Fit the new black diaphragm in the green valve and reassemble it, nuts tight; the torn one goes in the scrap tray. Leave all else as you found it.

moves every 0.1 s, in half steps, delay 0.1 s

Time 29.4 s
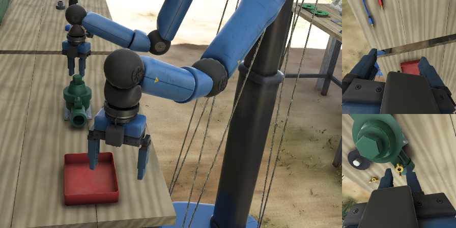C528 R426671628500600500403500523031e500636643 L484637436498600498402499519094e533604496

hold
hold
R500496500501486501500
R499492501500470503500
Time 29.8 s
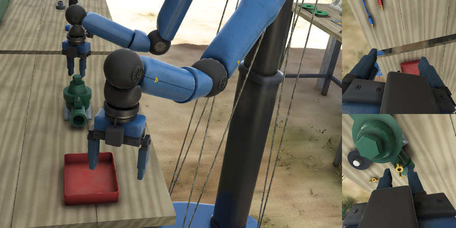C528 R425671628500600500402500522036e500636643 L484637436498600498402499519094e533604496

R499490501500460503500
R500494500500458503500
R501506499500464500500
R503520500501476496491
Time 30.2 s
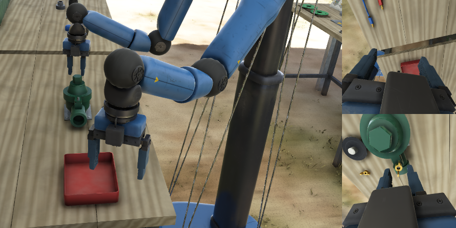C528 R425670628498600500400498493036e501636643 L484637436498600498402499519094e533604496

R501530501501488496500
R500530500500496500464
R501520501
hold
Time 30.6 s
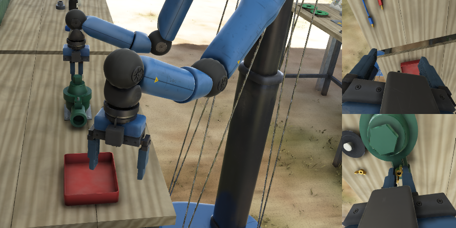C528 R426675628500600500401500484017e501636643 L484637436498600498402499519094e533604496

hold
R500504500499498499500
R500504500499478499500
R500502500500458500500
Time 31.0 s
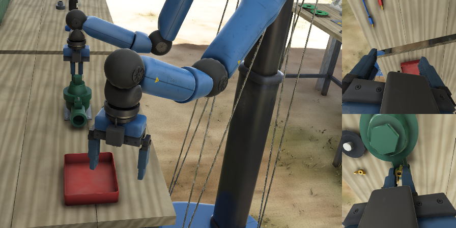C528 R426675628500600500401500483016e502636643 L484637436498600498402499519094e533604496

R500502500500446500500
R501502501501440499500
R500500500500438500500
R500498500500440500500
